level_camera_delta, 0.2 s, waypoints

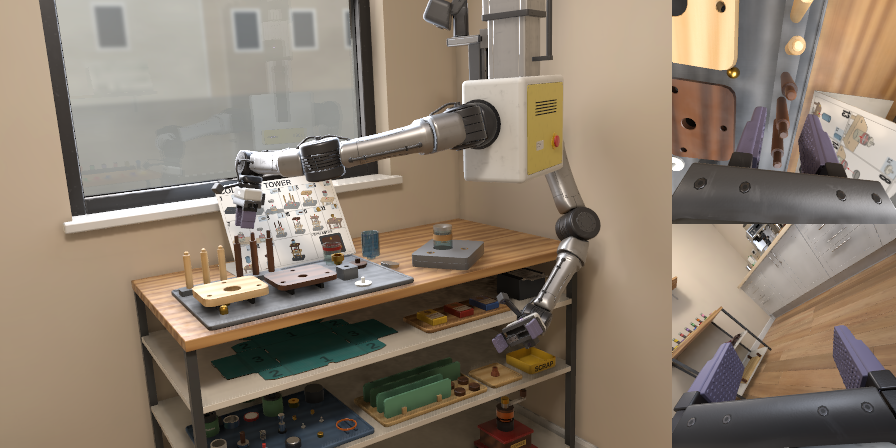R 425 662 1563, -56 -5 -82, -72 52 46, 94. L -288 360 1802, -19 98 -11, -47 1 88, 37. Base. Camera 1344, -1 21 98, 100 6 0

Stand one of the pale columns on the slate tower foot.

R500500500 L459505482499499503500 B500500500
